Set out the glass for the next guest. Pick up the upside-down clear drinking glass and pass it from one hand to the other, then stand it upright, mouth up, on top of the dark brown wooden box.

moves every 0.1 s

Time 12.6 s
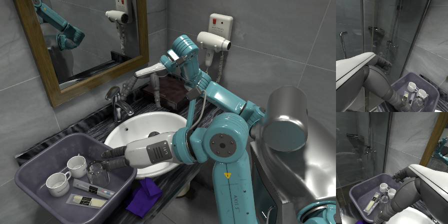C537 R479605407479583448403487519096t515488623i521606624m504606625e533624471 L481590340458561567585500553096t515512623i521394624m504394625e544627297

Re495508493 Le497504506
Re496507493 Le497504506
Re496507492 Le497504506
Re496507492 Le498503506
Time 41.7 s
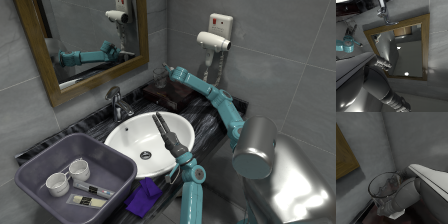C537 R490665560426557536544500590069t515504626i521587626m504588625e575678518 L494631408457410496525492404096t515512623i521394624m504394625e523702323

R501511500
R501510499
R500508499
R500506500
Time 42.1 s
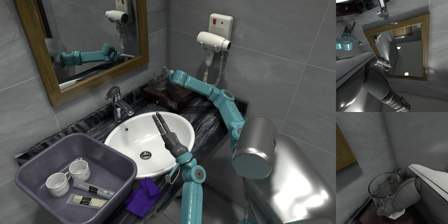C537 R490669560426557536544500590069t515504626i521587626m504588625e578678519 L494631408457410496525492404096t515512623i521394624m504394625e523702323

hold
hold
hold
R500502500
R500504500
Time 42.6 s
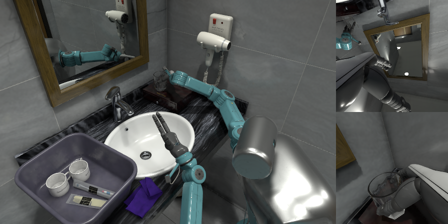C537 R491670561426557536544500590069t516504626i521587626m504588625e578678519 L494631408457410496525492404096t515512623i521394624m504394625e523702323

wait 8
Rt499516501i499488500m500495500
Rt500501500i500499500m500499500
Rt500499500i500501500m500501500
Rt500499500i500501500m500502500
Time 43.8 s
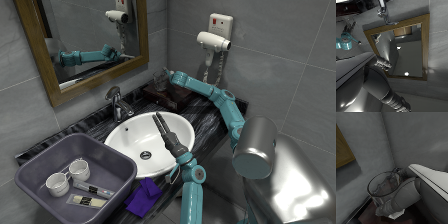C537 R491670560426557536544500590073t517501626i522589626m505590625e579678519 L494631408457410496525492404096t515512623i521394624m504394625e523702323

Rt500499500i500502500m500502500
Rt500498500i500502500m500503500
Rt499491498i500514499m500512500
Rt499490498i499513499m500513500
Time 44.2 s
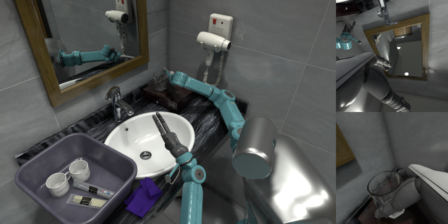C537 R491670560426557536544500590087t517496625i522599626m505598626e579678519 L494631408457410496525492404096t515512623i521394624m504394625e523702323

R500500500t499491498
Rt499494499m499504500
Rt499498499
Rt499500500
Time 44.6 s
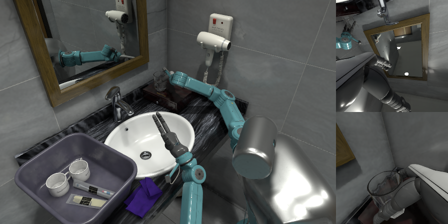C537 R491670560426557536544500590096t516489623i521604625m504605625e579678519 L494631408457410496525492404096t515512623i521394624m504394625e523702323

hold
hold
hold
R508495497t500498499i500502499m500502499
R516490494m500502499
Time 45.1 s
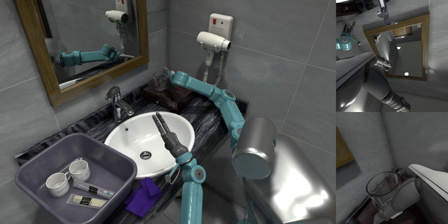C537 R493669560426557536544500590096t515489623i521604625m504605625e580678519 L494631408457410496525492404096t515512623i521394624m504394625e523702323

R521485492m500501500e510503501
R522482491t500499500
R521482491
R520482491
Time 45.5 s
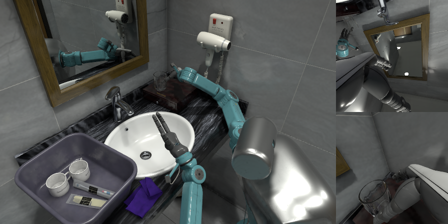C537 R502662555426557536544500590096t515487623i521606624m504606625e584679519 L494631408457410496525492404096t515512623i521394624m504394625e523702323

R516484492
R512486494
R507492496
hold
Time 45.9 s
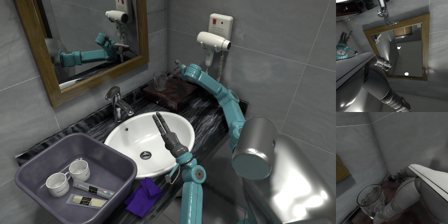C537 R506657553426557536544500590096t515488623i521606624m504606625e584678519 L494631408457410496525492404096t515512623i521394624m504394625e523702323

hold
hold
hold
R500500500
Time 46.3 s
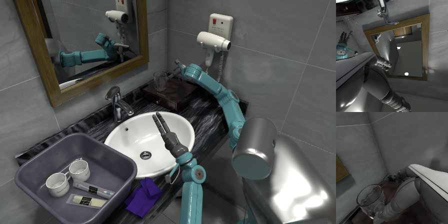C537 R506657553426557536544500590096t515488623i521606624m504606625e584678519 L494631408457410496525492404096t515512623i521394624m504394625e523702323

hold
hold
hold
hold
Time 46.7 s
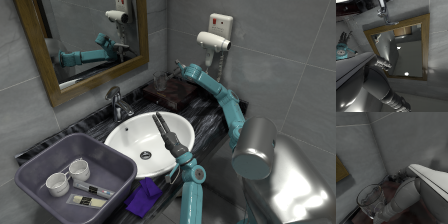C537 R506657553426557536544500590096t515488623i521606624m504606625e584678519 L494631408457410496525492404096t515512623i521394624m504394625e523702323

done
